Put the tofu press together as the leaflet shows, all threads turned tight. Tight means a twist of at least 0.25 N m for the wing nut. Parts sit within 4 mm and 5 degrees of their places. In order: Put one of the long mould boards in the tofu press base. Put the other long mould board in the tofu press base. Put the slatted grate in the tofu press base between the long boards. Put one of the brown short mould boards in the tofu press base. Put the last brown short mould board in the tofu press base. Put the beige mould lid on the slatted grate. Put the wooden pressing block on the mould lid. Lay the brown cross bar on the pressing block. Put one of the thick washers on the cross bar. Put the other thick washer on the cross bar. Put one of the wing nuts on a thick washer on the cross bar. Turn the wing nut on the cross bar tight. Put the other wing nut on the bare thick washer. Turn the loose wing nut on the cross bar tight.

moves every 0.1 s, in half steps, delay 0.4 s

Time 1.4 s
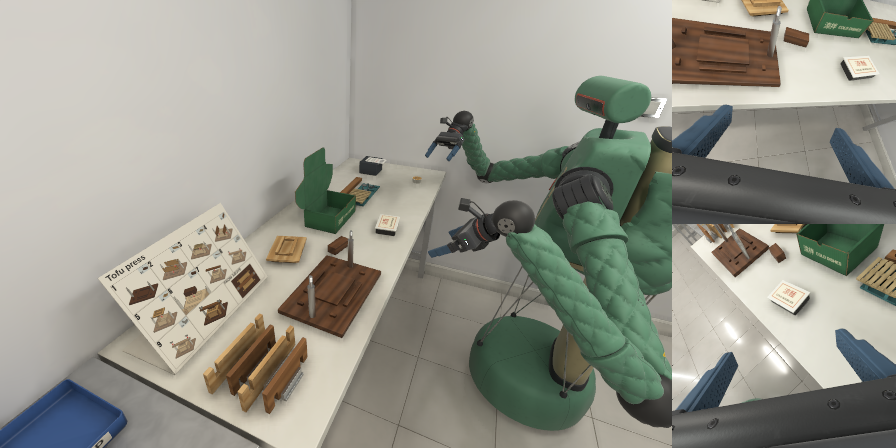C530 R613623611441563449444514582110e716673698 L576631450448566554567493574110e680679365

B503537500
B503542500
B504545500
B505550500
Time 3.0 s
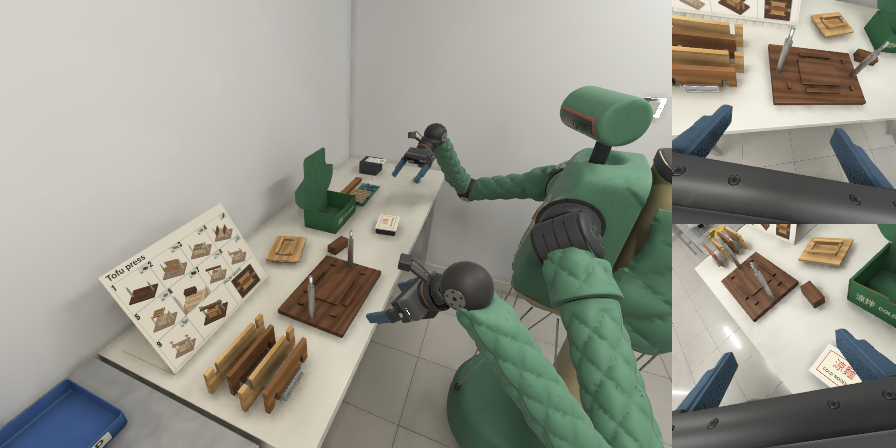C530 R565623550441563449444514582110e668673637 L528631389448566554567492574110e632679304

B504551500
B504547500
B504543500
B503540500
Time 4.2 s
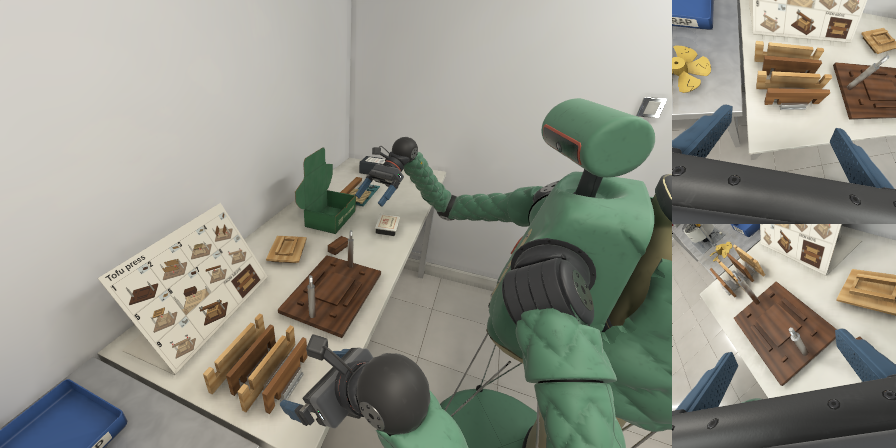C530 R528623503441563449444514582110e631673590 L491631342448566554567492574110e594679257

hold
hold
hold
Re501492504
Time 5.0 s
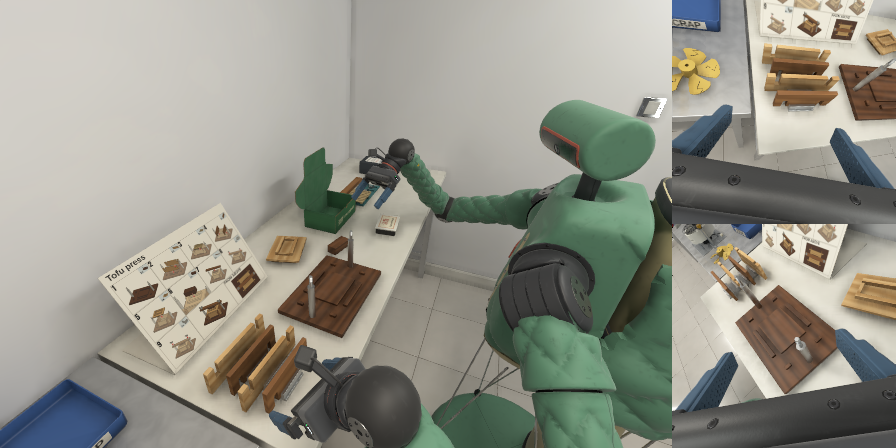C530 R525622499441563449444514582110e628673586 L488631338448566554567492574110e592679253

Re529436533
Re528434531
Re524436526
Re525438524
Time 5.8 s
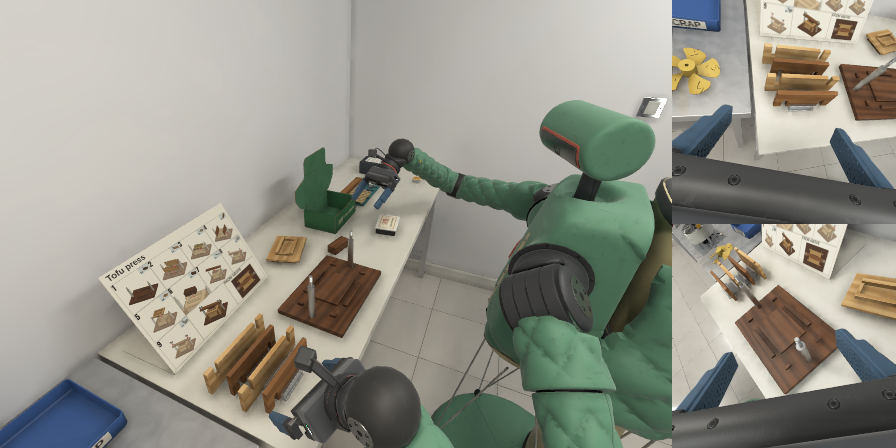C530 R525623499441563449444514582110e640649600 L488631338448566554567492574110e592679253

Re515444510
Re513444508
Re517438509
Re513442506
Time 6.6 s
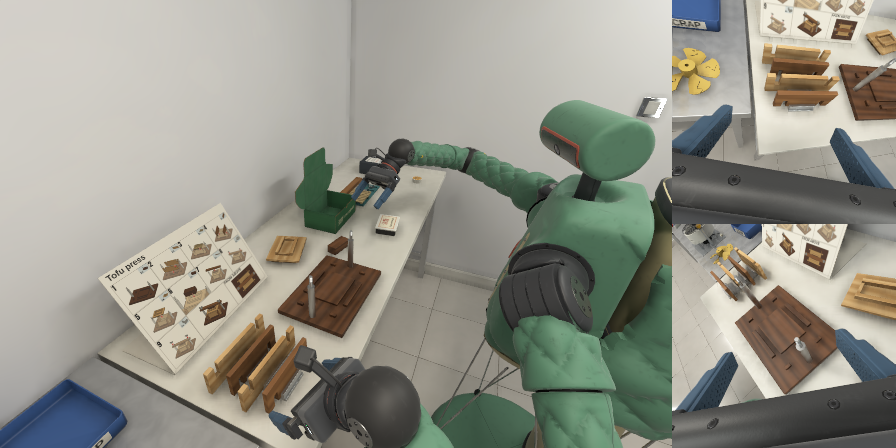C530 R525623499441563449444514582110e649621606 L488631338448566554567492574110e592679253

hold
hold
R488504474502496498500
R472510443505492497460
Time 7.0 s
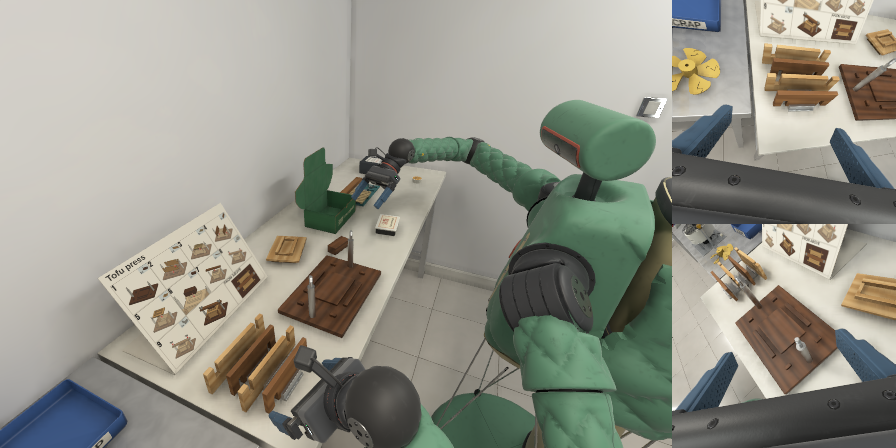C530 R525622499441563449444514582110e651613607 L488631338448566554567492574110e592679253

R461512423507490493460
R456514414509488493460e382482466
R453516408511488494500
R455514410511488496460
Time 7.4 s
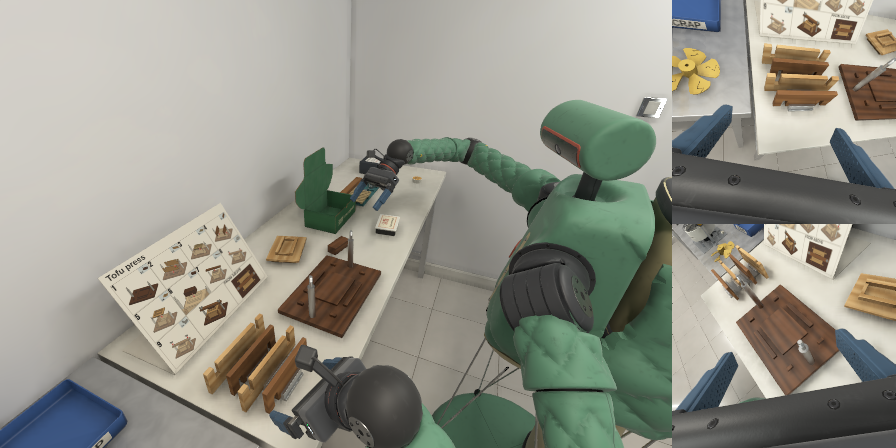C530 R523623495443564448442514581110e648613606 L488631338448566554567493574110e592679253

R457514411509488495464
R455514410509488495500e386482440
R455514412511488494500
R455514408511488494500
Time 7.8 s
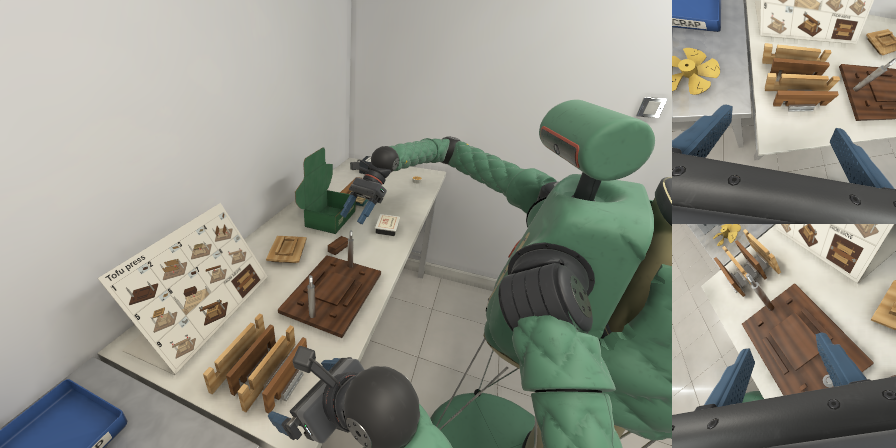C530 R512627476451571449436512576060e624609599 L487631338448566554567492574110e592679254

R455514410511488496500
R455514412509488497500
R455514412510488498500
R453514410511488496500e409484409
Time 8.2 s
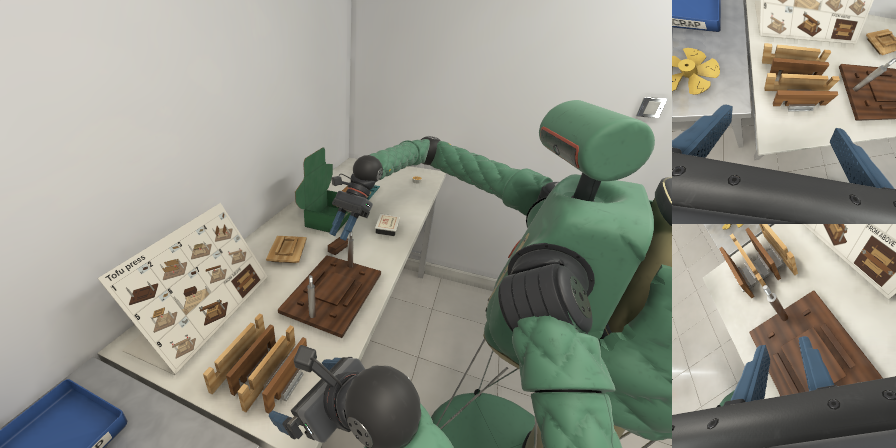C530 R501631456460577450430509570034e599606587 L488631338448566554567492574110e592679253

R453516410511488496500
R455518410510488498500
R455516412510488498500
R454518414510488498500
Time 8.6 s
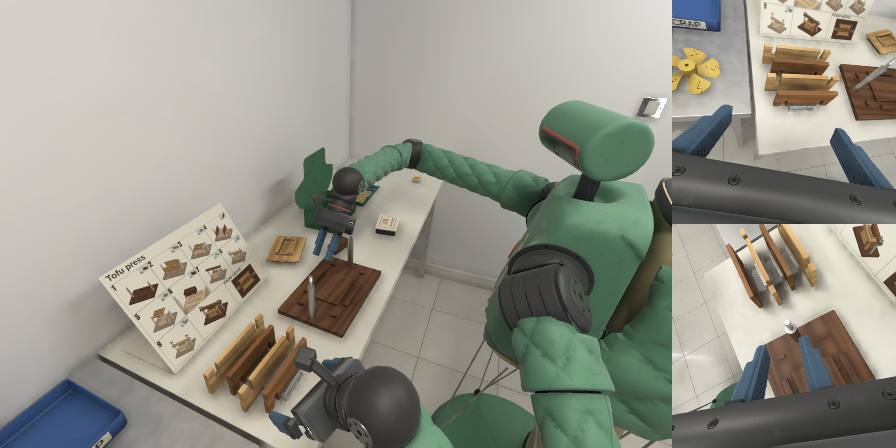C530 R491635437467582453424507564034e578604571 L488631338448566554567492574110e591679253

R455520412510488498500
R454522414510490498500
R456526414510490500500
R456532416510488500500
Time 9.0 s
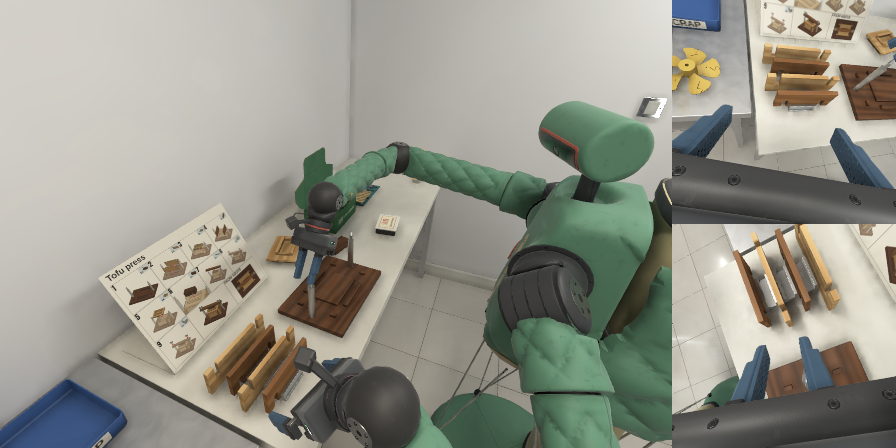C530 R479640417475587457418504557034e561601551 L488631338448566554567492574110e591679253

R459536423510488500500
R464540432508490499500
R475542452506494501500
R484540469504496501500
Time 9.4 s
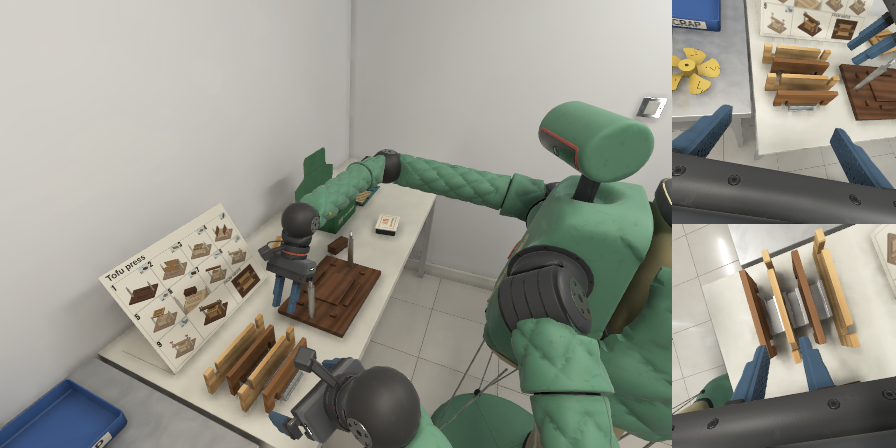C530 R469646398481591462413502550034e548601529 L488631338448566554567492574110e591679253

R494522489
R501506496
hold
hold
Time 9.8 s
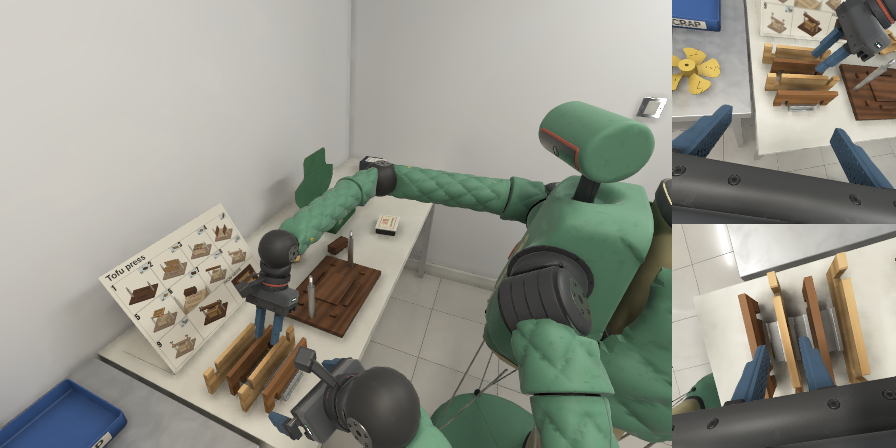C530 R461656384484593467410500544034e541604509 L488631338448566554567492574110e591679253

hold
hold
R504496501
R504494501
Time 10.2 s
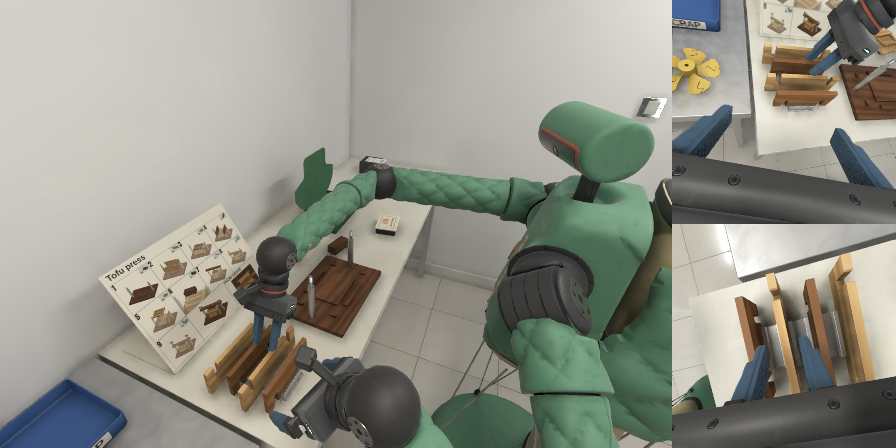C530 R461658383484593467410500543034e540606507 L488631338448566554567492574110e591679253

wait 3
R504524501
R504552501
R504556503
R504544501
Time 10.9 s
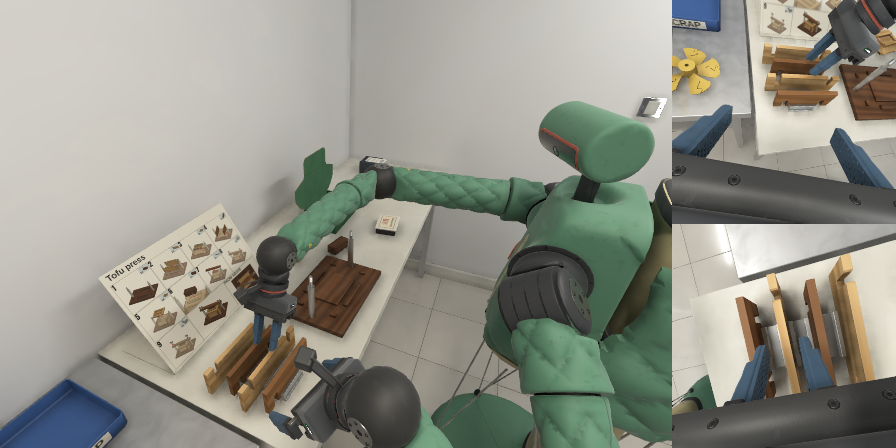C530 R461658383484593467410500544034e540606507 L488631338448566554567492574110e591679253

R504538501
R504532501
R502518500
R502504500
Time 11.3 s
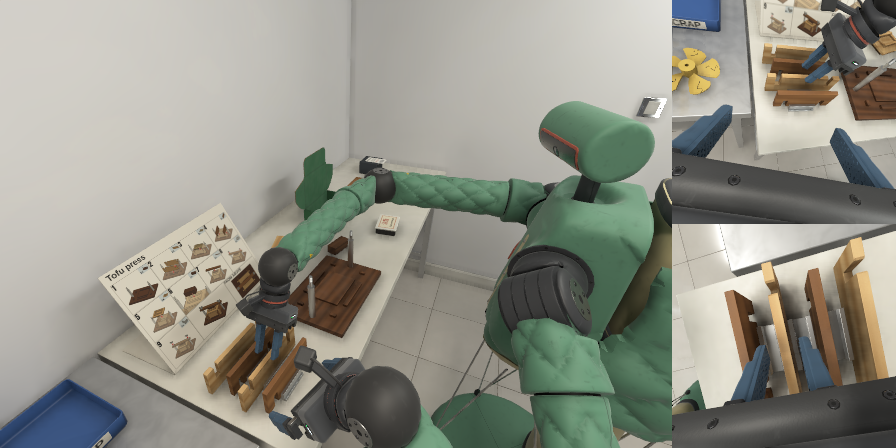C530 R461667383484593467410500544034e540610507 L488631338448566554567492574110e591679253

hold
hold
R502496500500498500466
hold
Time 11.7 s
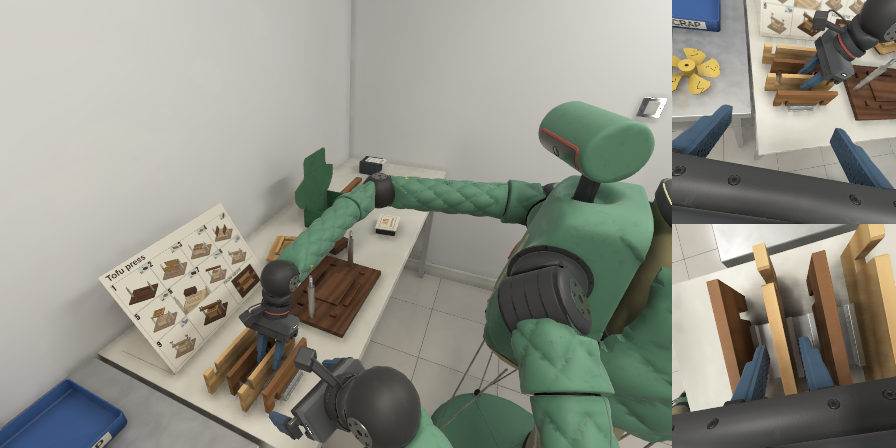C530 R461674383484593467410500544034e540614507 L488631338448566554567492574110e591679253

R504496501
hold
hold
hold
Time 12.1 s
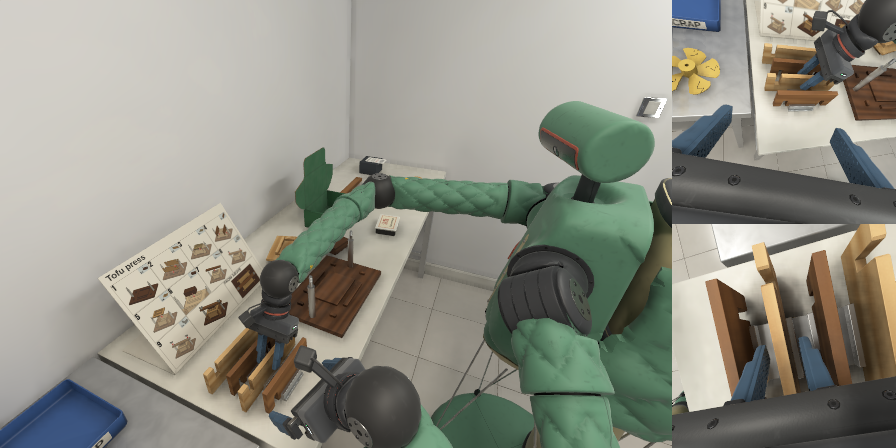C530 R461674383484593467410500543034e540614507 L488631338448566554567492574110e591679253

R502490500
R502466500
R504438503
R515422506
R526420512
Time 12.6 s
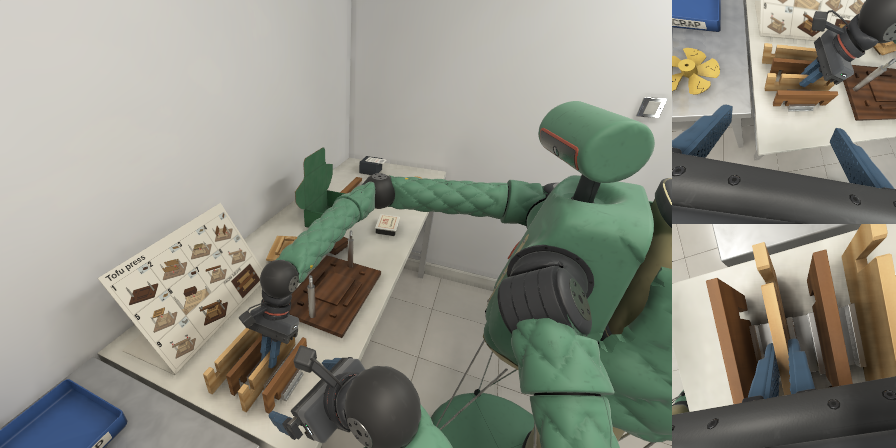C530 R461674383485593467410500543011e540614507 L488631338448566554567492574110e591679253

R543434521
R556450533
R568464543500502500500
R577474552
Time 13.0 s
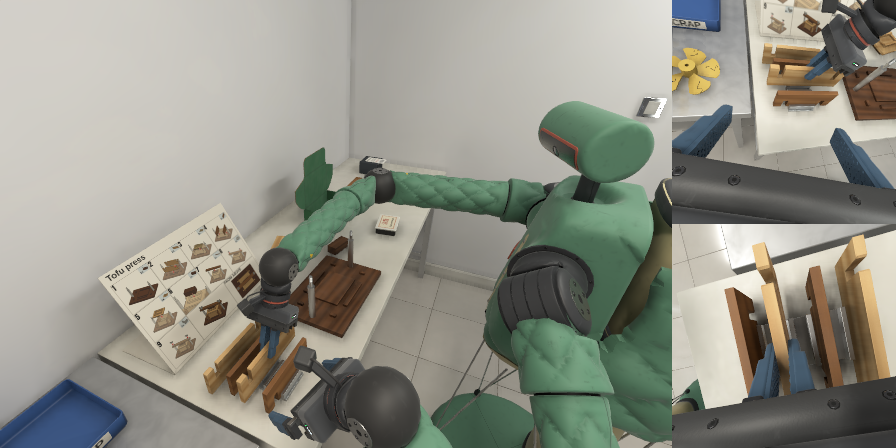C530 R462663384484593467410500543011e540609508 L488631338448566554567492574110e591679253

R580484559e528484567
R579492565
R578498573
R571504576
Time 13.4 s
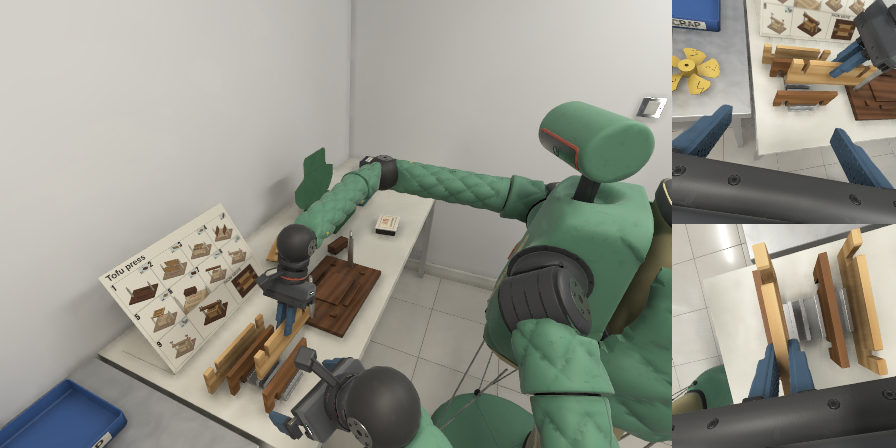C530 R473652390484593467410500544011e544601519 L488631338448566554567492574110e591679253

R565506581
R558510584
R551512589
R546514594
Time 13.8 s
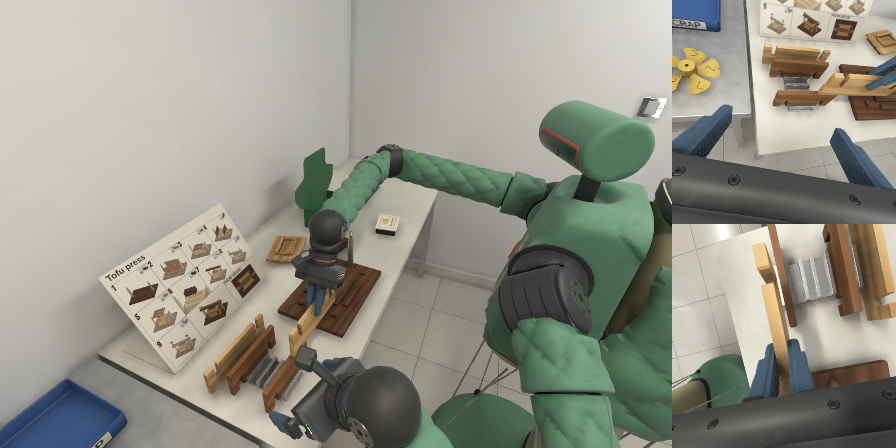C530 R490651404483593467410499544011e553598537 L488631338448566554567492574110e591679253

R540514595500502498500
R536518598e564514572
R527522599
R522526594
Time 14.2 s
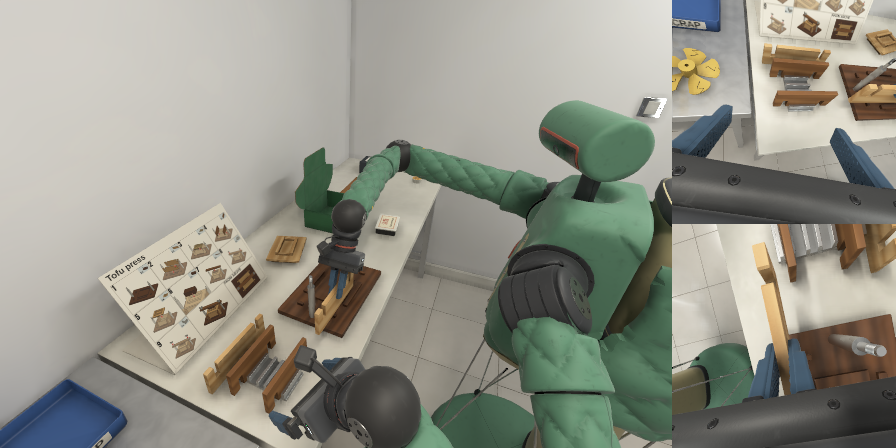C530 R502653422483593467410500544011e564600555 L488631338448566554567492574110e591679253

R515532573
R507534548
R505520523
hold
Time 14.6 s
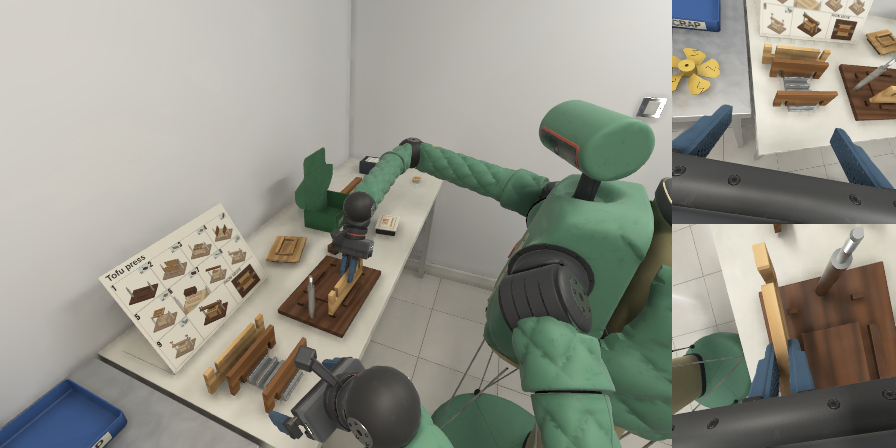C530 R510657443484593467411500545011e579603572 L488631338448566554567492574110e592679253

hold
hold
R502508502
R500516502
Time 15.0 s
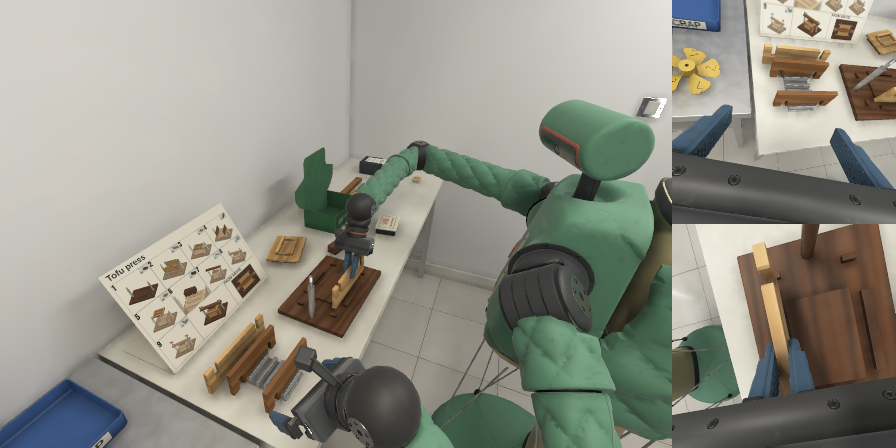C530 R512664454484593467410500544011e587608579 L488631338448566554567492574110e592679253

R500520500500500502500
R502520500
R502520500
R502514500
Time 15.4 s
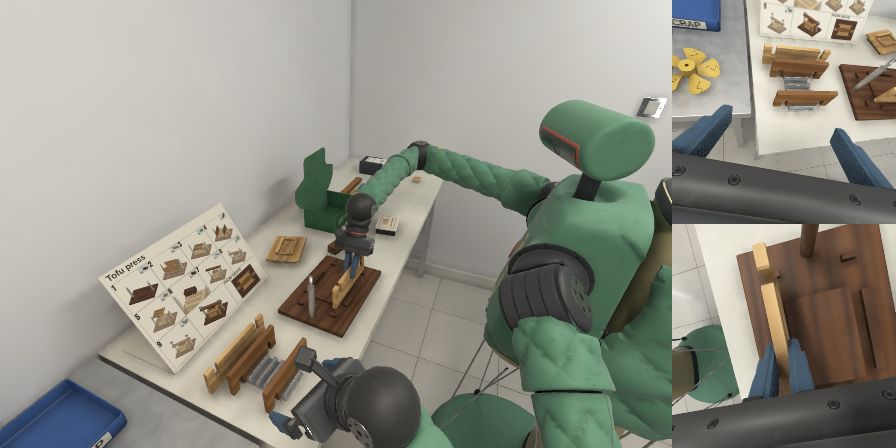C530 R512665454484593467410500545011e588609579 L488631338448566554567492574110e592679253

R502508500
hold
hold
R502500500500500500523
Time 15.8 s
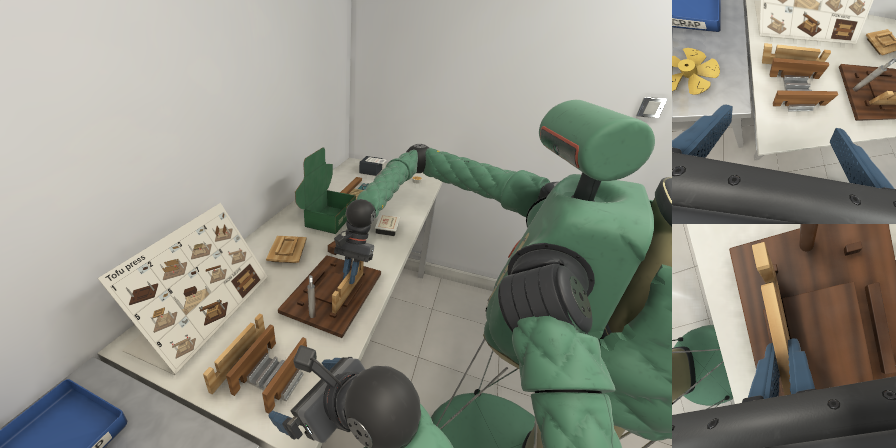C530 R511670455483593467410500545011e587612579 L488631338448566554567492574110e592679253

hold
hold
hold
hold
hold
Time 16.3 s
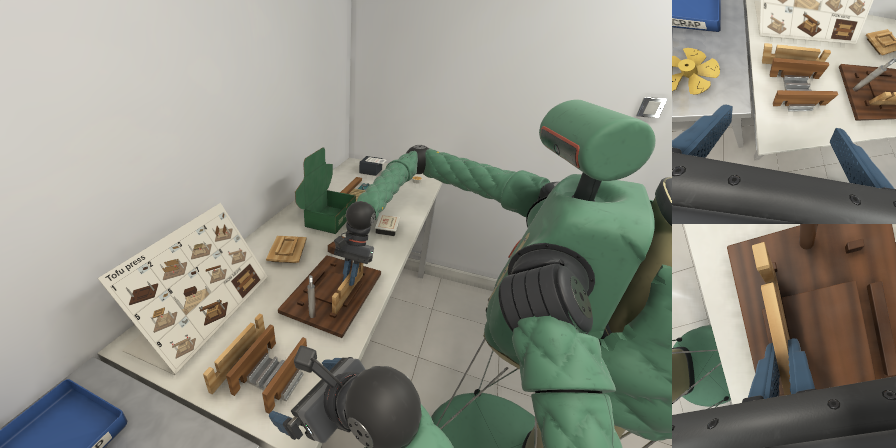C530 R511671454483593467410500545011e587613579 L488631338448566554567492574110e592679253

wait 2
R502466500e495478495 Le496500499
R502432500e497458495
R500410498 Le496496497
R495410493
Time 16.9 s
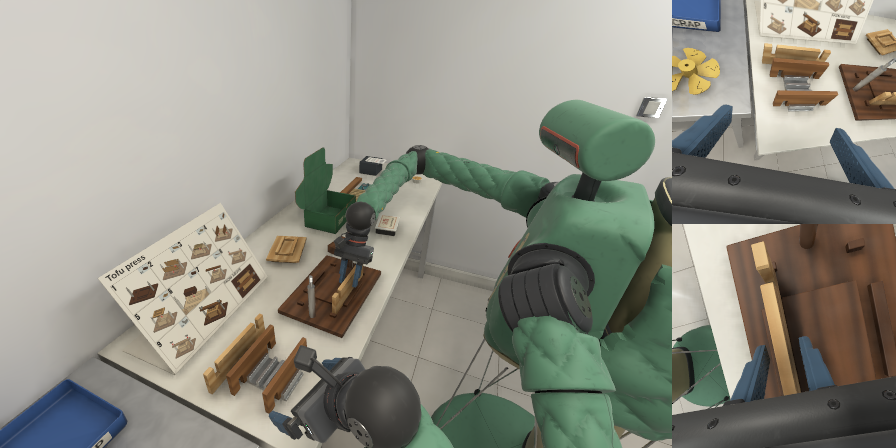C530 R511671454483593467410500545034e587613579 L488631338448566554567492574110e592679253

R482412483
R472430473
R455440461
R441450451
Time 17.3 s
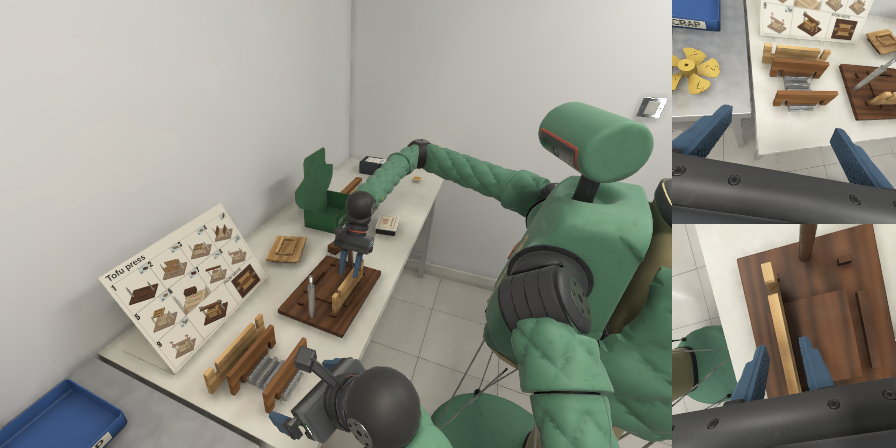C530 R511660454483593467410500545034e587605579 L488631338448566554567492574110e591679253

R434464443
R430476439
R429488437
R423494434e434498417
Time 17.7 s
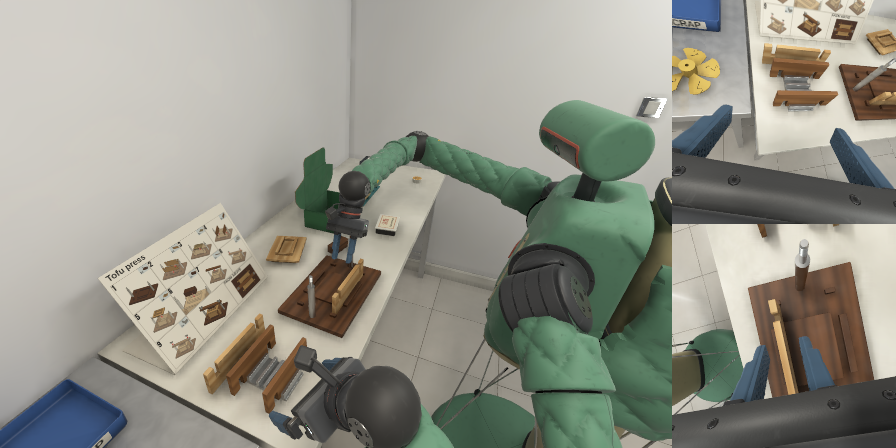C530 R504644449484593467410500545034e581597573 L488631338448566554567492574110e592679253

R425500436
R423504436
R423510434498500502500
R423512434
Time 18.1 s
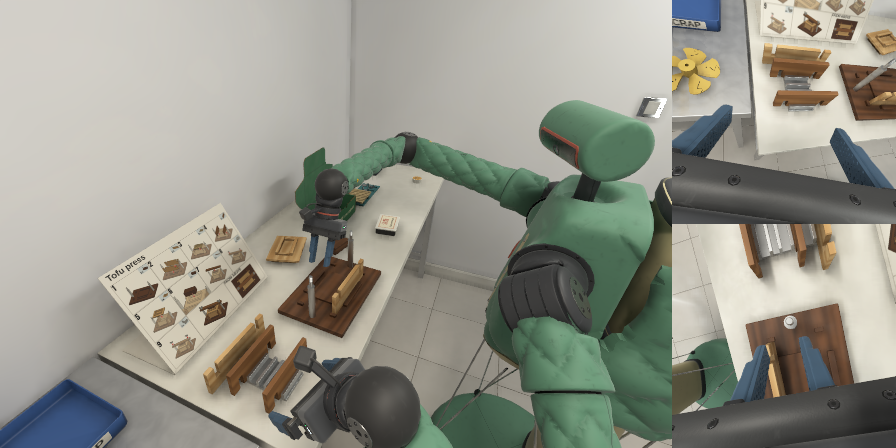C530 R488639435484593467410500544034e567594558 L488631338448566554567492574110e591679253

R425514436499500504500
R425518436
R425522436
R425526436500500502500
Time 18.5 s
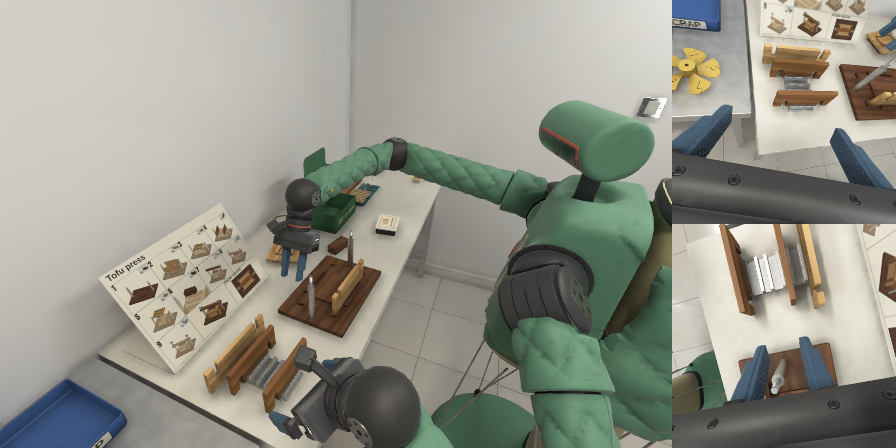C530 R471640421484593467410501544034e555595540 L488631338448566554567492574110e591679253

R432534441
R437542448
R455546463
R475544478
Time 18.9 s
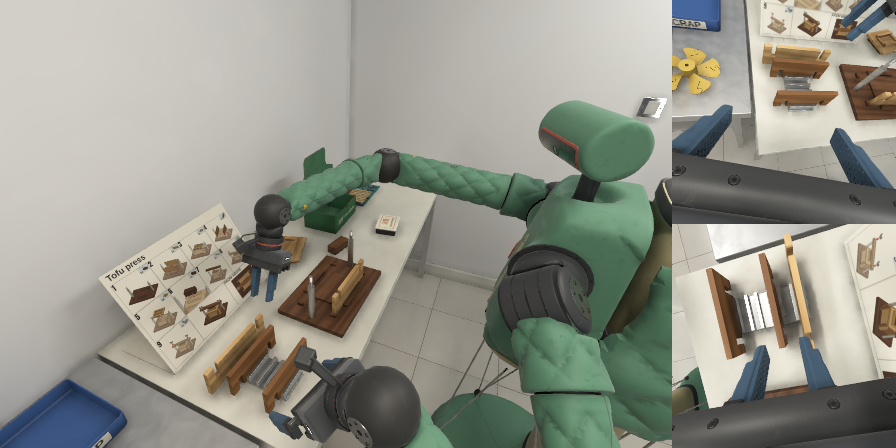C530 R453645406484593466410500544034e545599521 L488631338448566554567492574110e591679253

R491528493
hold
hold
hold
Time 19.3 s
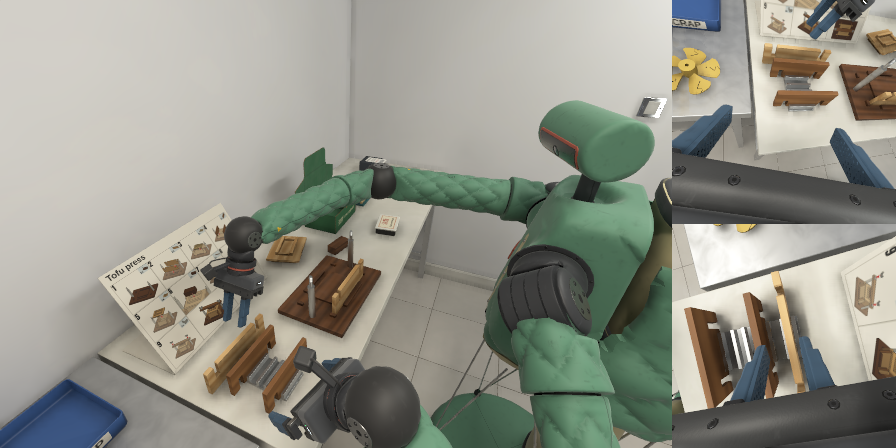C530 R440654395484593466410500544034e539605503 L488631338448566554567492574110e591678253

R504524501
R504550501498498502500
R504556501
R504544503
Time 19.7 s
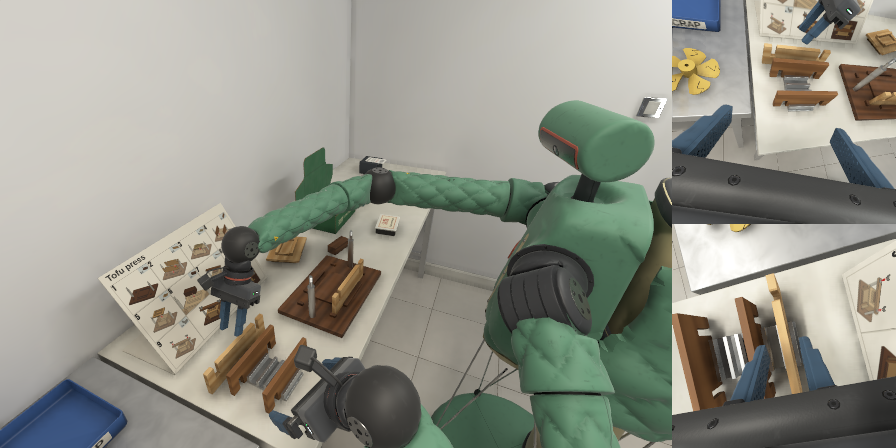C530 R438658394483593466410500544034e539607501 L488631338448566554567493574110e591678253

R504538501
R504534501
R502518500
R502504500
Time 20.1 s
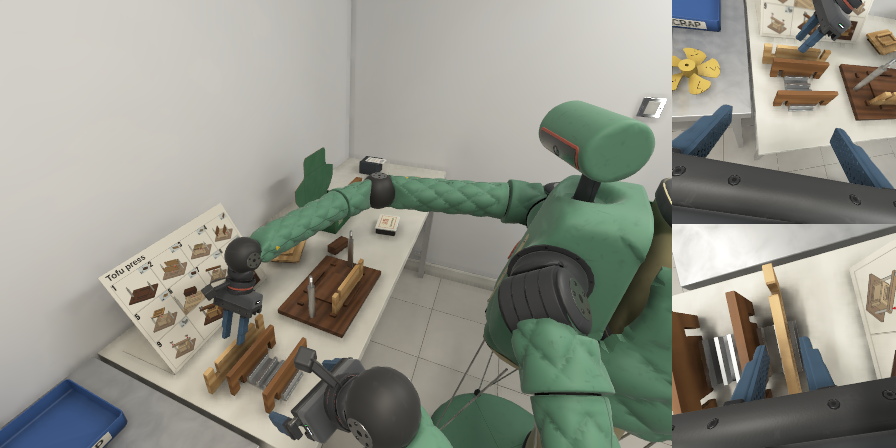C530 R438666394483592465410500543034e539612502 L488631338448566554567492574110e591678253

hold
hold
R504496501500500500466
hold
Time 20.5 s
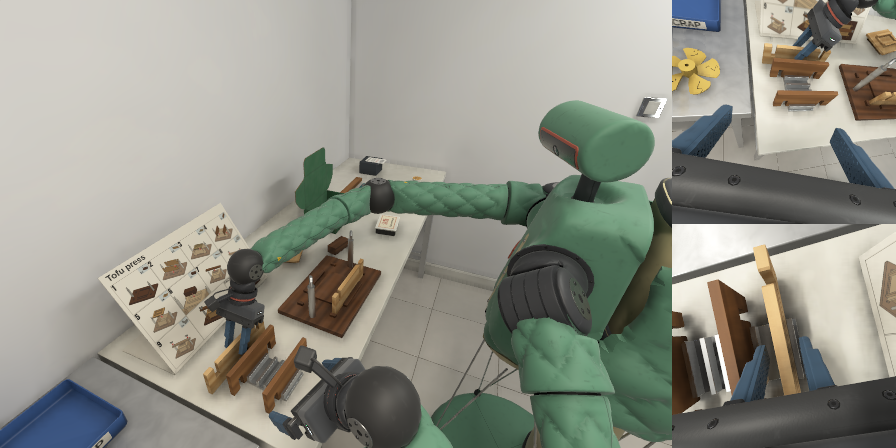C530 R438674394483592465410500543034e539616502 L488631338448566554567492574110e591678253

hold
hold
hold
hold
R502490500
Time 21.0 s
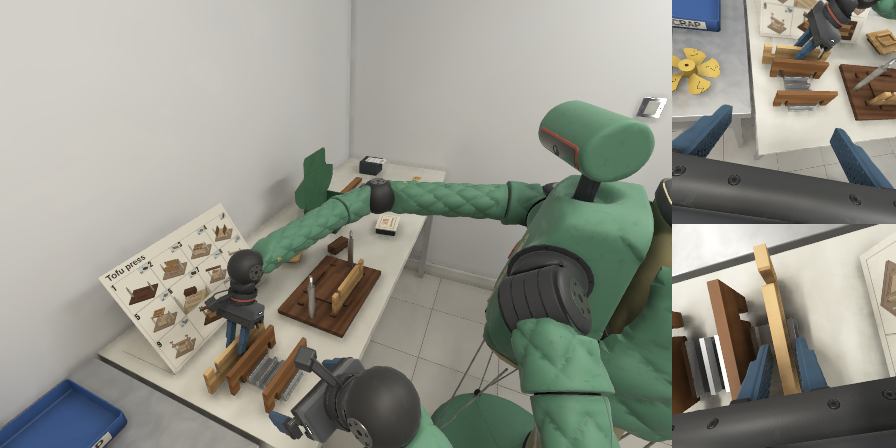C530 R438674394483592465410500543016e539616502 L488631338448566554567492574110e591678253

R502464502
R505436505
R514426516
R522430530
R535444552
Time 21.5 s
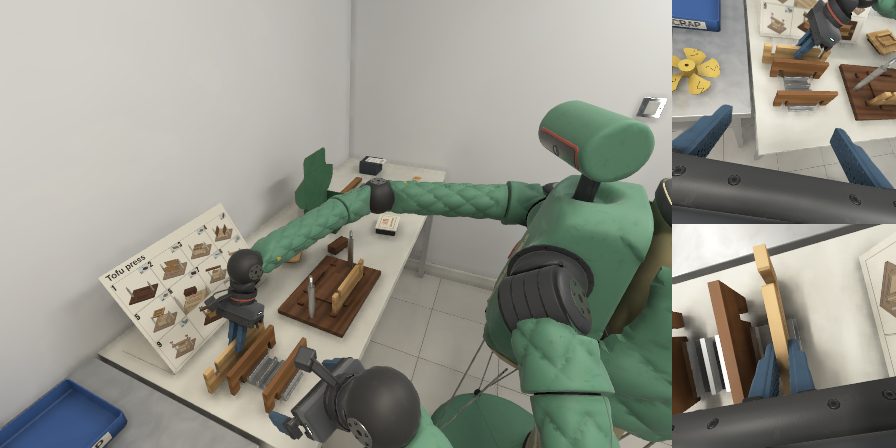C530 R438673394483592465410500543011e539616502 L488631338448566554567492574110e591678253

R548456572
R558468586
R561478588500500498500
R561486590
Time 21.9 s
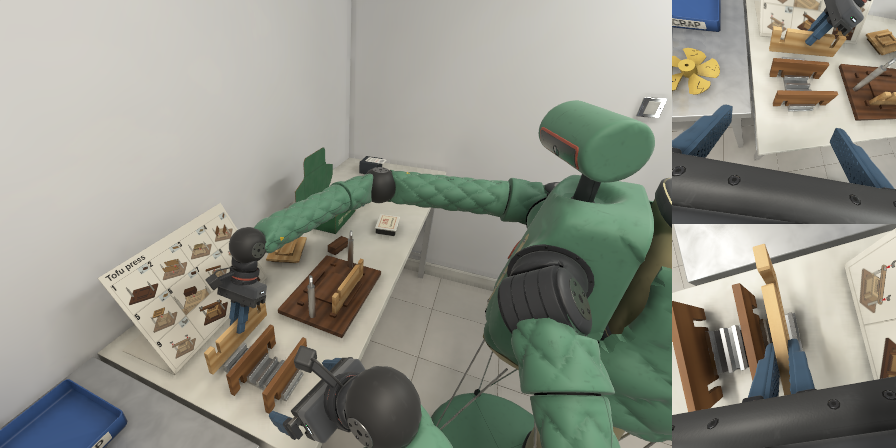C530 R441659398483592465410499543011e540609506 L488631338448566554567492574110e591678253

R561490592
R561492590e546496584
R563496593
R563498593
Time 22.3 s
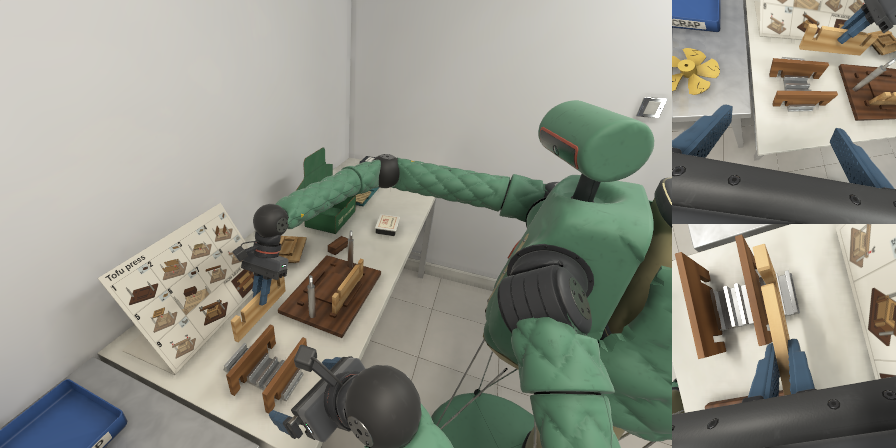C530 R453653417483592465410499543011e547604527 L488631338448566554567492574110e591679253

R563502593
R561506592500502500500
R561514592
R559524588
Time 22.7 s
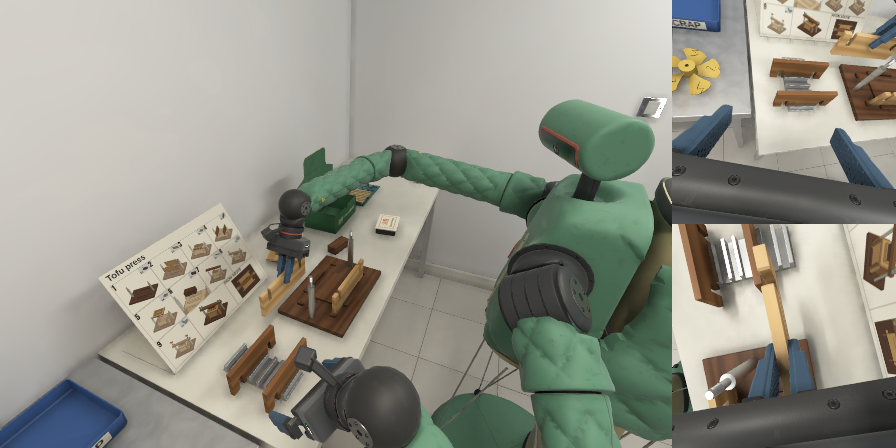C530 R466652437483592465410500543011e559603548 L488631338448566554567492574110e592678253

R555534579
R538542556500500498500
R522544530e518524517
R510526512
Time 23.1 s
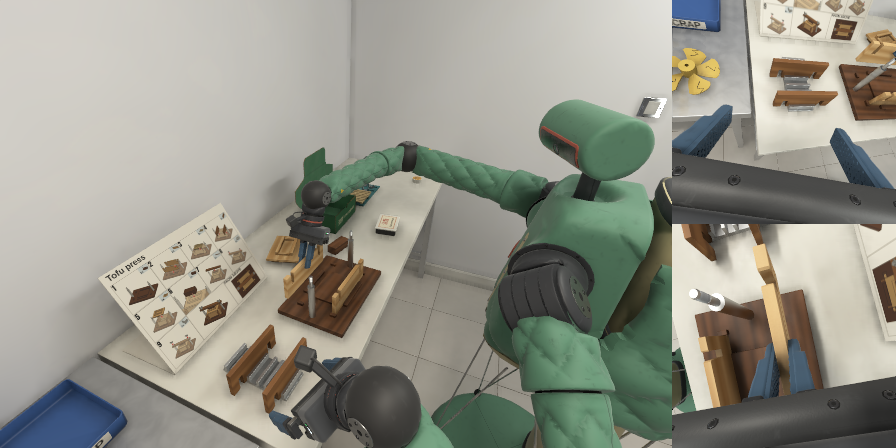C530 R479655456482592466410499544011e573605566 L488631338448566554567492574110e592679253

R506506503
hold
hold
R502504502
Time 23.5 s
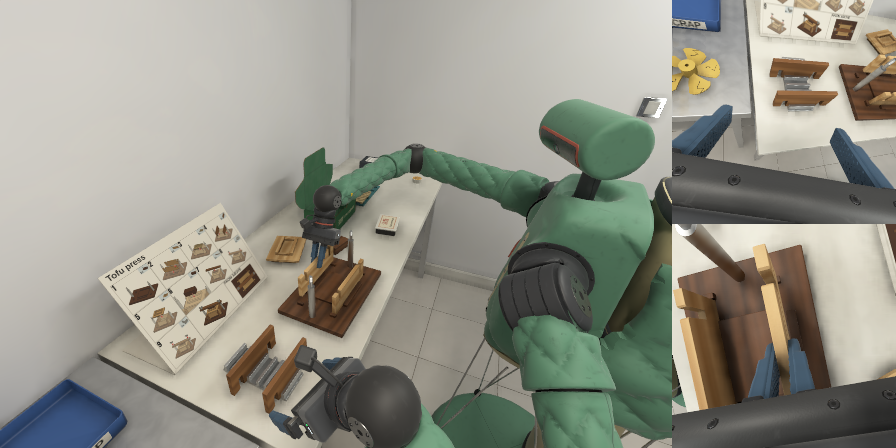C530 R486664466483592466410500544011e583610576 L488631338448566554567492574110e592679253

R501514504
R504520503
R504520501
R504520501
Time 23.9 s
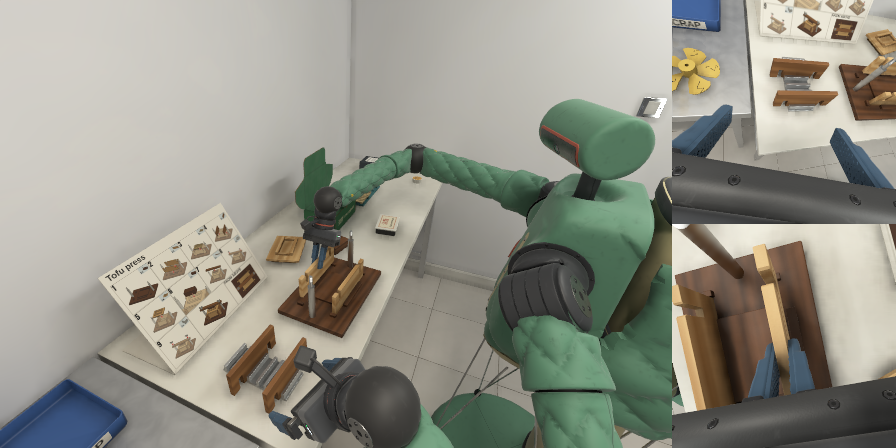C530 R486664467483592466410500544011e584610576 L488631338448566554567492574110e592678254

R502516500
R502508500
hold
hold
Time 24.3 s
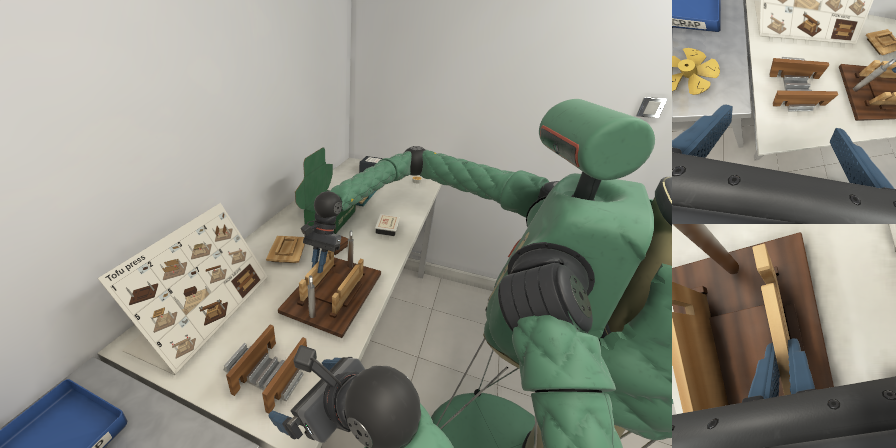C530 R486669467483592466410500544011e584613576 L488631338448566554567492574110e592678254

R502500500500500500523
hold
hold
R504496501
hold
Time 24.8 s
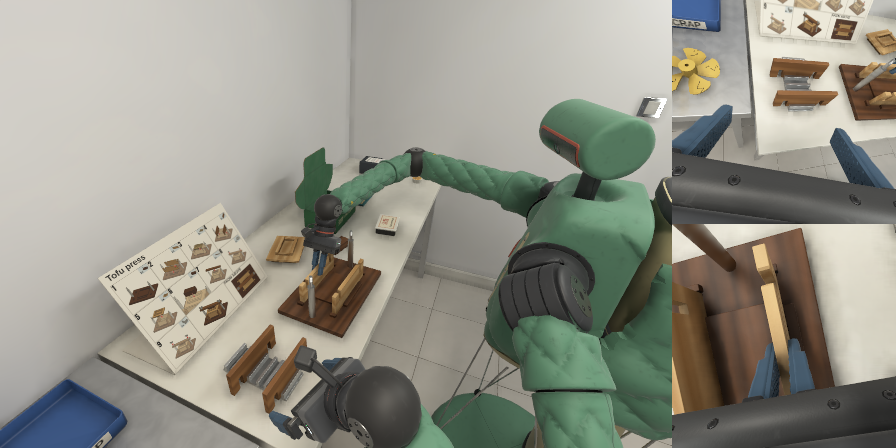C530 R486671467483592466410500544011e584614576 L488631338448566554567492574110e592678254

hold
hold
hold
R502466500
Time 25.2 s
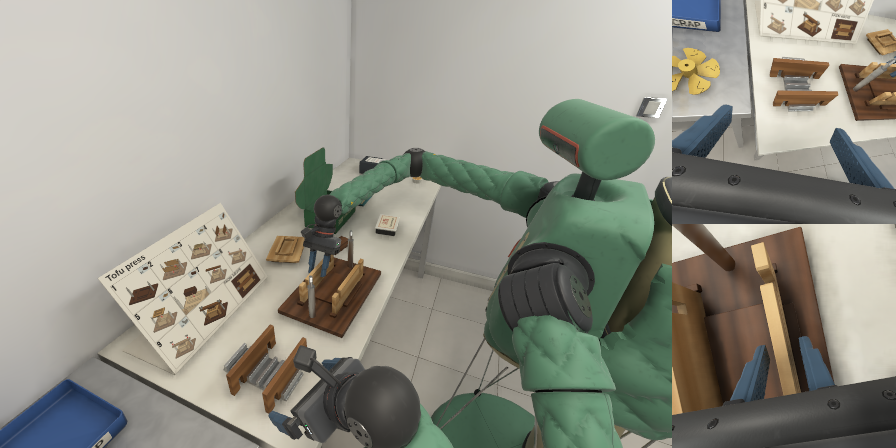C530 R486671467483592466410500544034e584614576 L488631338448566554567492574110e592678254

R502434502
R502432512
R504446527498500502500
R502464553495500503500e529492523
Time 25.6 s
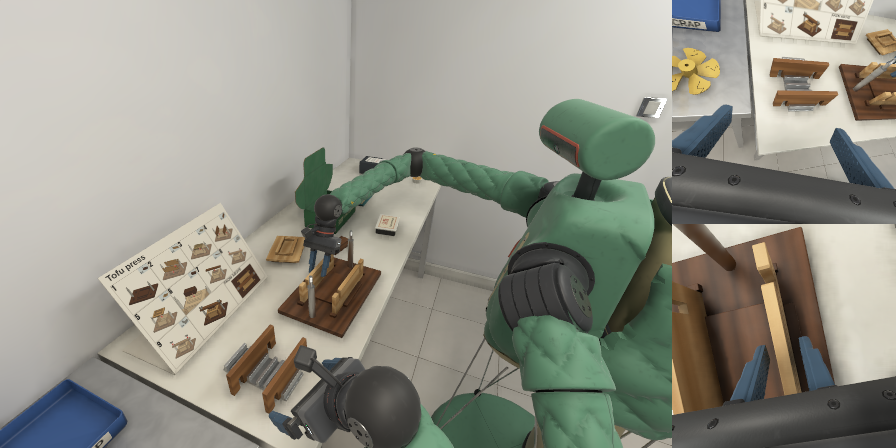C530 R486671467483592466410500544034e584614576 L488631338448566554567492574110e592678254

R504474578493500503540
R506482596491500503540
R507486600491500503540
R508494606491500503540
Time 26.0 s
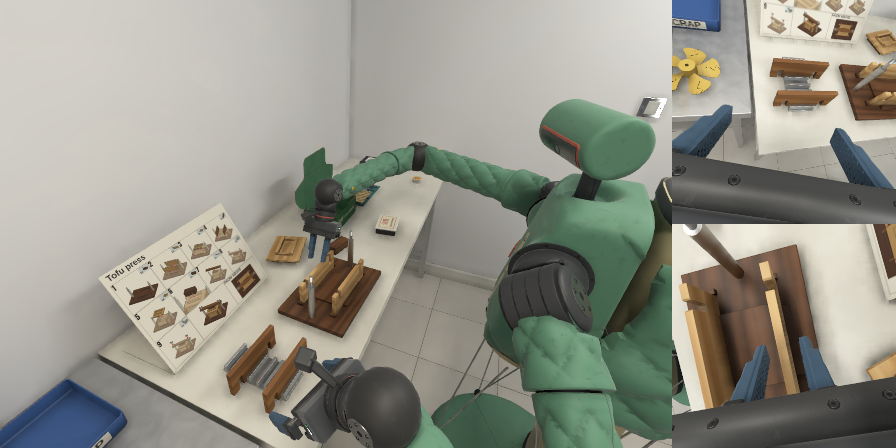C530 R486658471482592465410499544034e586609578 L488631338448566554567492574110e592678254

R508492604493498505540
R512494605493498505500e560518533
R512496605491500505500
R514494605491500503500
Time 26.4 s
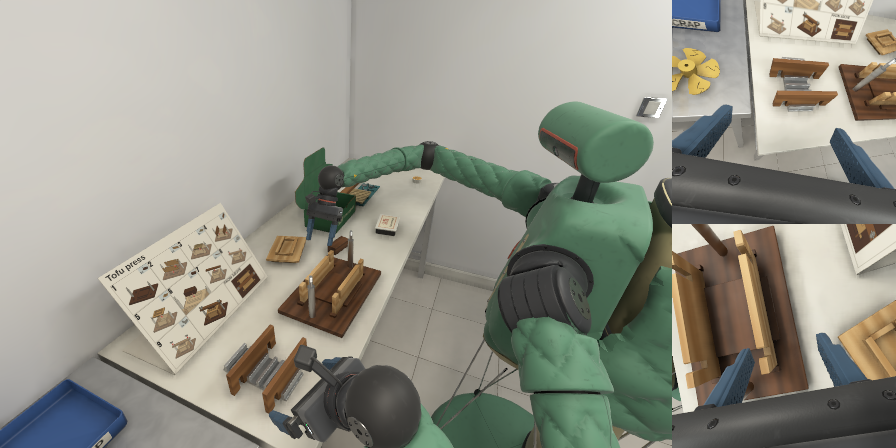C530 R487655492480589460410500544076e599611587 L488631338448566554567492574110e591679253

R517498604491500503500
R517498602491500505500
R521498604491498505500
R523498605493498503500e544516515
